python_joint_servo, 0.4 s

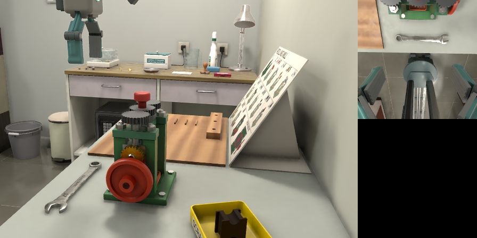R joints -4 103 88 88 0 -103 1, 667 48 259, 0 0 -100, 5 -100 0, 96. Torso joints 653. Base. Camera 931 -569 336, -13 95 -28, 99 14 3
arm.servo_j([-0.078, 1.799, 0.088, 0.088, -0.001, -1.798, 0.024])
arm.gripper.move(0.096)
torso.move(0.653)
base.move(0.000, 0.000, 0.000)

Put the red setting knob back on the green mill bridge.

finish()
